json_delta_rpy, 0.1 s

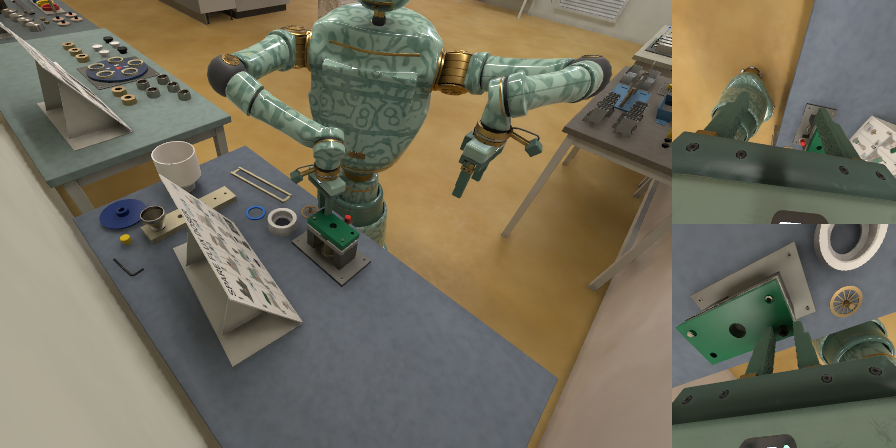R 426 -40 142, 0 0 -100, -66 -75 0, 24. L 435 300 328, 0 0 -100, 86 -51 0, 81. Base. Camera 1089 105 792, -68 -11 -73, -23 97 7

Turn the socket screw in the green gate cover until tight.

{"right": {"rotation": {"roll": 0.0, "pitch": 0.0, "yaw": 2.7}}}
